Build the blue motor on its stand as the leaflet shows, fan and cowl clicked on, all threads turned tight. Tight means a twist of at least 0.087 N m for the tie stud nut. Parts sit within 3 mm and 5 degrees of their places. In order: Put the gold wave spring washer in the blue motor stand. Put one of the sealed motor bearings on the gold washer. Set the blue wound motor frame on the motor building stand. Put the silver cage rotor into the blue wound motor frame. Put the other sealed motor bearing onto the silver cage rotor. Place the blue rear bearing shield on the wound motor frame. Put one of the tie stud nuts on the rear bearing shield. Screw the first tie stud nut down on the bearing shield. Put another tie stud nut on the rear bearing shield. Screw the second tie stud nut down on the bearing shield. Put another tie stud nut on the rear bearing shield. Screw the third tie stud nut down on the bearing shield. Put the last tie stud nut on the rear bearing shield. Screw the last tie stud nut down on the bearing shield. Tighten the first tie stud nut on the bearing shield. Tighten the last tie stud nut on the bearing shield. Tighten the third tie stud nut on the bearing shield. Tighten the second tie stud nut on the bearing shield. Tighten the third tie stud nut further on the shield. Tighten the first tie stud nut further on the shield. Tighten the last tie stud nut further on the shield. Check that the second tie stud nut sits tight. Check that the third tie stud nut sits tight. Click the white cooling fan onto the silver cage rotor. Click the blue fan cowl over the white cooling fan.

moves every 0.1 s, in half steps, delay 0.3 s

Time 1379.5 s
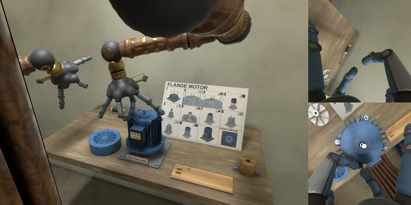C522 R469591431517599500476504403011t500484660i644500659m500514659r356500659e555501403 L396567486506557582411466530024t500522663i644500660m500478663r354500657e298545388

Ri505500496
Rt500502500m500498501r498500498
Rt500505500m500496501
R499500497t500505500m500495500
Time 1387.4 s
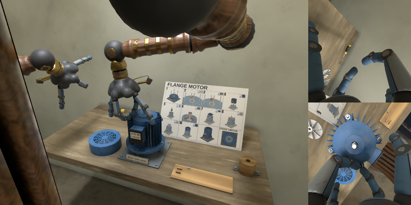C522 R468591431513599498444506417004t500489664i617500677m502512664r384500677e557505401 L396567486506557582411466530024t500522663i644500660m500478663r354500657e298545388

Rt500494500i507500496m500507500r493500497
Rt500492499i516500491m499510500r482500490
Ri517500490m499507500r480500488
Ri516500489m499503500r482500488
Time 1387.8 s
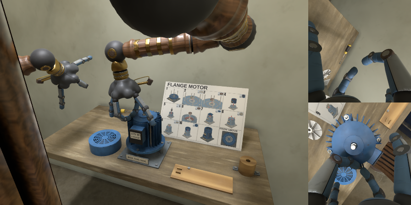C522 R469591431512599499443506418009t500486664i617500677m502514663r384500677e558505400 L396567486506557582411466530024t500522663i644500660m500478663r354500657e298545388

Ri514500489m499500500r487500490
R501498498i511500491m499499500r491500493
R501496498
Ri504500497r497500498
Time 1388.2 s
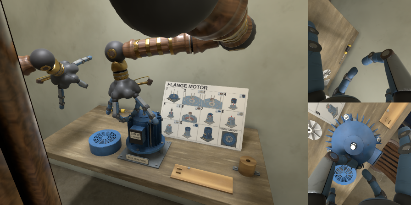C522 R469592431512599499443506418024t500479663i636500665m501522663r362500664e558505400 L396567486506557582411466530024t500522663i644500660m500478663r354500657e298545388

R501496496r499500499
hold
R501496498
hold
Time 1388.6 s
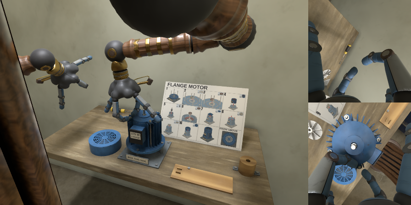C522 R469591431512599499443506418023t500479663i646500657m500521663r354500658e558505400 L396567486506557582411466530024t500522663i644500660m500478663r354500657e298545388

hold
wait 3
R503482499m500501500
R506466509497500501500
R516470534493500500500
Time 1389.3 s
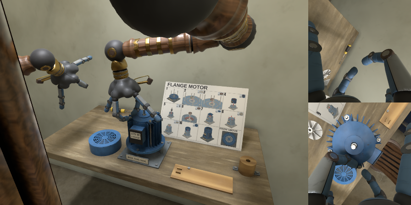C522 R469591431512599499443506418023t500479663i646500657m500521663r354500658e558505400 L396567486506557582411466530024t500522663i644500660m500478663r354500657e298545388

R527486561490498501500
R532494579488498499500e485490512
R533500577488498499500e477488516
R525512557493498500500
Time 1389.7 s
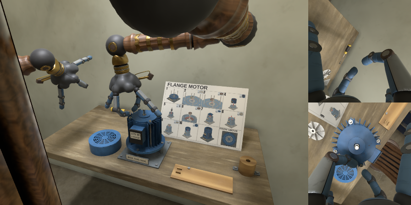C522 R470586434512599496443504418024t500479663i646500657m500522663r354500658e558502401 L396567486506557582411466530024t500522663i644500660m500478663r354500657e298545388

R516522534497498501500
R508518513
hold
hold
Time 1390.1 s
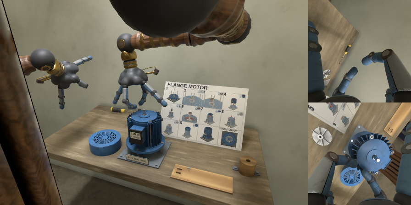C522 R476587450512598487445496417024t500479663i646500657m500522663r354500658e555501403 L396567486506557582411466530024t500522663i644500660m500478663r354500657e298545388

hold
R499502497t500503500m500497500
R499506497t500502499i499500501m500496498
R501508498t500508495i496500503m500487492r505500504
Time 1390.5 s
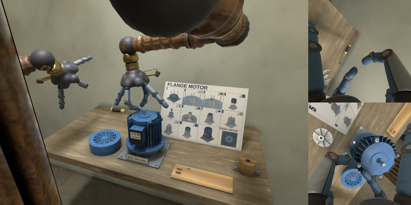C522 R477589452512598487445496416024t500479663i646500657m500522663r354500658e554502403 L396567486506557582411466530024t500522663i644500660m500478663r354500657e298545388

R502506497t500502499i499500500m500497498r500500501
Rt500506497i497500502m500492495r504500503
R499500497t500498503i503500498m500505504r497500498
Rm500504504
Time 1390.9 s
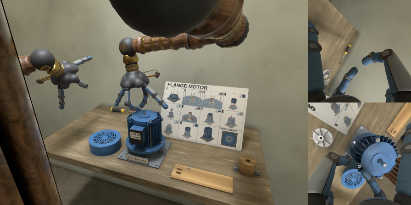C522 R477590452512598487445496416015t500482661i645500659m500517661r355500658e554503403 L396567486506557582411466530024t500522663i644500660m500478663r354500657e298545388

hold
Rt500502501m500500502
R502500497t500505500m500496500
Rt500505500m500495500
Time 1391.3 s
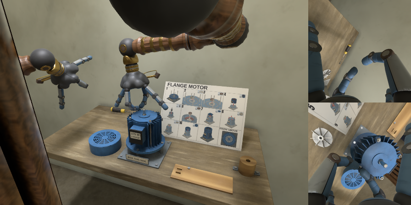C522 R477591452512598488445496416012t500484662i646500658m500516661r354500658e554504403 L396567486506557582411466530024t500522663i644500660m500478663r354500657e298545388

R502500497t500505500m500495500
Rt500505500m500495500
Rt500502500m500495500
R501500496t500501499m500498498
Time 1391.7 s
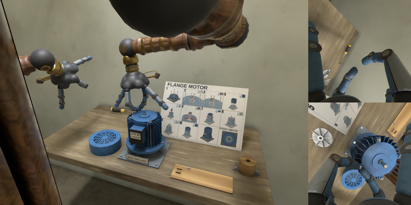C522 R477591452512598488445496416007t500487663i646500658m500514663r354500658e554504403 L396567486506557582411466530024t500522663i644500660m500478663r354500657e298545388

Rt500503496i498500502m500494495r502500502
Ri495500504m500495495r505500504
Ri494500505r506500505
Rt500504497i494500505r506500505
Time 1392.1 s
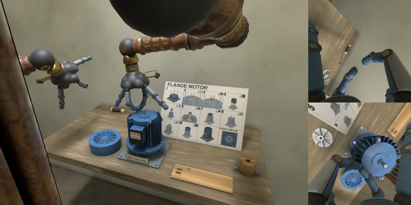C522 R477591452512598488445496416003t500489664i646500658m500511664r354500658e554504403 L396567486506557582411466530024t500522663i644500660m500478663r354500657e298545388

Rt500505497i492500506m500494496r508500506
Rt500505496i492500506m500493495r508500506
Rt500506496i493500505m500492494
R502500497500502500500m500491493
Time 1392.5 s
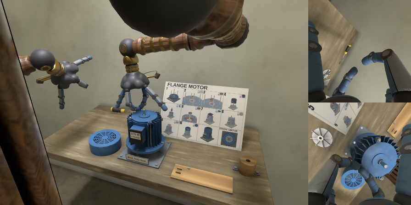C522 R477591452512598488445496416004t500489663i640500663m500512663r360500663e554504403 L396567486506557582411466530024t500522663i644500660m500478663r354500657e298545388

Rt500507495i499500500r500500499
R502500497500502500500i501500499m500490492r499500499
R501500496500504500500t500508494m500489491
Rm500488491
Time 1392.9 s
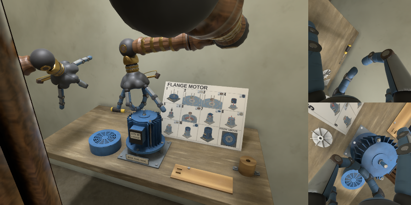C522 R477591452512598487445496417003t500489663i632500669m500512663r368500668e554504403 L396567486506557582411466530024t500522663i644500660m500478663r354500657e298545388

R501500496500502500500t500509493m500487490
R501500496500502500500
R502500497500504500500t500510493m499486489r501500501
hold
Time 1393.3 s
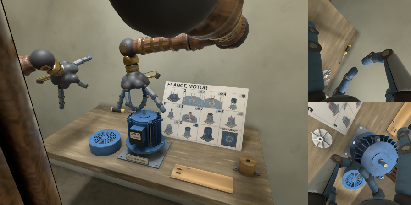C522 R477591452512598487443496418003t500489663i633500668m500512663r367500667e554504403 L396567486506557582411466530024t500522663i644500660m500478663r354500657e298545388

R501500496501502498500t500511492i499500501m499484488r502500501
R501500496501502498500t500511491m499483486r501500500
R501500496500502500500
R502502497500504500500t500512490i498500501m499482485r501500501
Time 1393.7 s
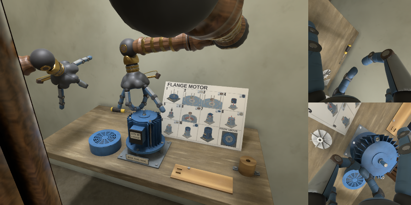C522 R477591452512598487441496419003t500489663i633500668m500512663r367500668e554504403 L396567486506557582411466530024t500522663i644500660m500478663r354500657e298545388

hold
R501502496498504499500t500513489m499481483r503500502
Ri498500501m499480483
R501502496500502500500
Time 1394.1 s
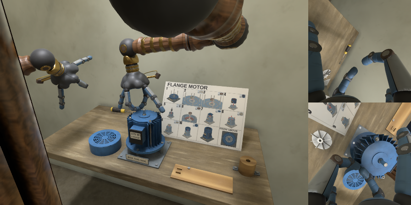C522 R477591452512598487440497420003t500489663i631500669m501512663r368500668e554504403 L396567486506557582411466530024t500522663i644500660m500478663r354500657e298545388

Rt500514488i498500501m499479481r501500501
R501502496500504500500
Rt500515487i498500501m499477480r502500501
R501502496500504500500
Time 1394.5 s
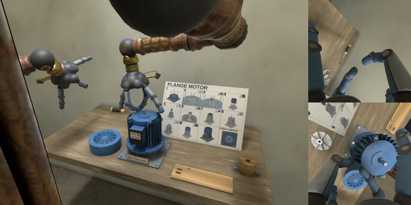C522 R477591452512598486438496421003t500489663i629500670m501512663r371500670e553504403 L396567486506557582411466530024t500522663i644500660m500478663r354500657e298545388

Rt500516486i498500501m499476478
R502502497501504498500i498500501r502500501
Rt500517485m498475477
R501502496500504500500i498500501m498474476r502500501
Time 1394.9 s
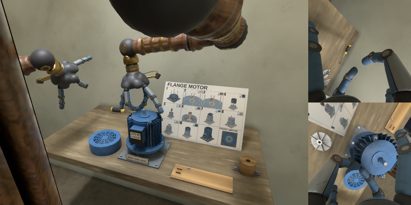C522 R477591452512598486437496423003t500489663i627500671m501512663r373500672e553505403 L396567486506557582411466530024t500522663i644500660m500478663r354500657e298545388

hold
Rt500518484i498500502m498473475r502500501
R501502496500504500500t500519483i498500502m498472474r502500501
R501502496501506498500
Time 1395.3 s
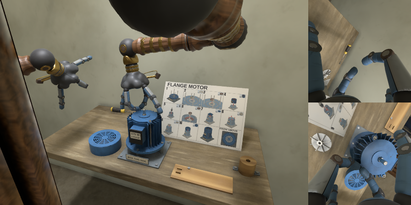C522 R477591452513598485435497424003t500489663i625500672m501512663r375500672e553505403 L396567486506557582411466530024t500522663i644500660m500478663r354500657e298545388

R501502496501508498500t500519482i498500501m498471472r502500501
R502502497500508500500
R502502497500508500500t500520481i499500500m498470470r503500501
R502502497500508500500t500521481i498500501
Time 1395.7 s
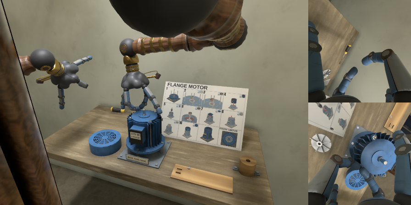C522 R477591452512598485433497426003t500489663i623500674m501512663r377500673e553505403 L396567486506557582411466530024t500522663i644500660m500478663r354500657e298545388

R502502497501508498500t500521480i498500501m498469469r502500501
R501502496501510498500
R501502496500510500500t500522479i498500501m498468467r502500501e496500502
R502502497500508500500
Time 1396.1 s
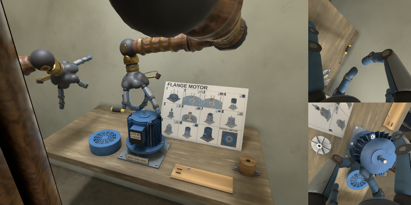C522 R477591452512598484430497429003t500489663i622500674m501512663r380500674e553505403 L396567486506557582411466530024t500522663i644500660m500478663r354500657e298545388

R502502497500508500500t501523478i497500501m498467465r502500501
hold
Rt501523477i498500501m498466464r502500501
hold
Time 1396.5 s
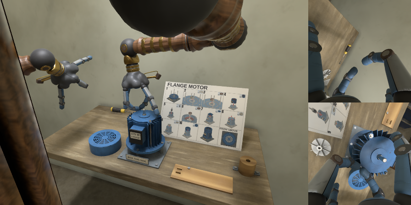C522 R477591452511598484426498433003t500489663i619500675m501512663r381500675e553505403 L396567486506557582411466530024t500522663i644500660m500478663r354500657e298545388

hold
hold
R501502496501520498500
R502502497501540496500
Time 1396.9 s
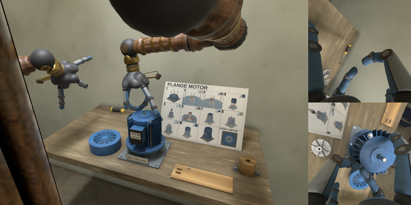C522 R477591452511598483424498435003t500489663i617500677m501512663r383500676e553505403 L396567486506557582411466530024t500522663i644500660m500478663r354500657e298545388

R502502497501548496500
R503502495501544496500e502508497
R503502495501528498500
Ri499500500m494466463r501500501
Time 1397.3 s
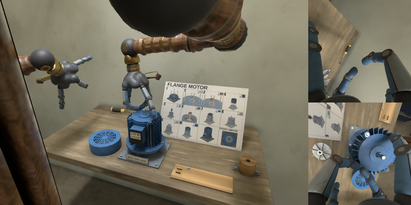C522 R477591452510598482416499446004t500489663i617500677m502512663r383500676e553506403 L396567486506557582411466530024t500522663i644500660m500478663r354500657e298545388

hold
hold
hold
R502498497500500500500
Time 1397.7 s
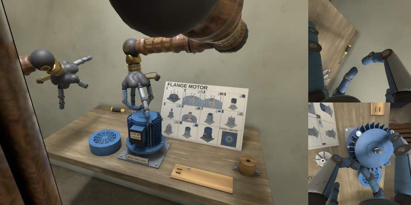C522 R477591452508598481407500464004t500489663i616500677m504513664r383500676e554507402 L396567486506557582411466530024t500522663i644500660m500478663r354500657e298545388

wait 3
R502498497500500500500t501523477m492466463
Rt501523477
Rt501523476m492466462
Rt501523477
R502498497500500500500t501523477
Rt502523477
Rt502523477
Rt502523477
Rt501519482m495470470
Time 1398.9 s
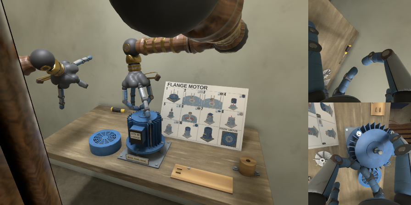C522 R477591452508598481407500463004t500489663i616500677m503513664r384500677e554507402 L396567486506557582411466530024t500522663i644500660m500478663r354500657e298545388

R501500496500504500500t501508494m497487491
R502502494t500499500m500501500
R502502494501504498500
Rt500498500m500503500
Rt500497500m500503500
Rt500494500i504500498m500505500r496500498
